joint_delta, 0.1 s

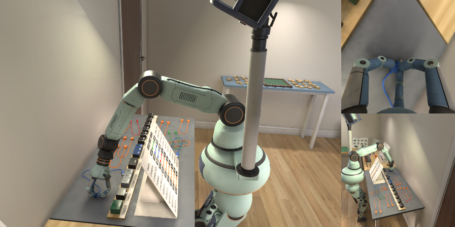R joints -8 62 85 64 28 -57, 578 195 5, 16 46 -87, 97 7 22, 12, tips 0 -16 132, 8 5 128, -12 11 131. Torso joints 313. Base. Camera 180 1069 843, 7 -91 -41, -100 -9 4

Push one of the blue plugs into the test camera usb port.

R500502498500501500488t500505498i500500500m504491495 B500500500
